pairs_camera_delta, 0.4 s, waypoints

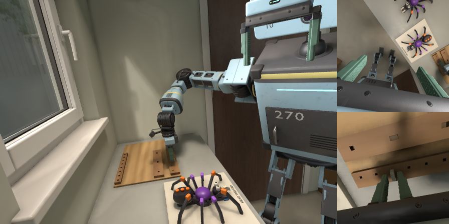R 16 233 935, 13 96 27, -11 -25 96, 21. L 234 -119 389, 12 96 27, -73 -10 67, 110. Base. Camera 1290, -12 -96 -27

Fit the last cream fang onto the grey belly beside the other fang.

R: position x=+1 y=+12 z=+3 rotation rx=+0.1 ry=+0.0 rz=+0.1 grip=-21 | L: position x=+0 y=+0 z=+0
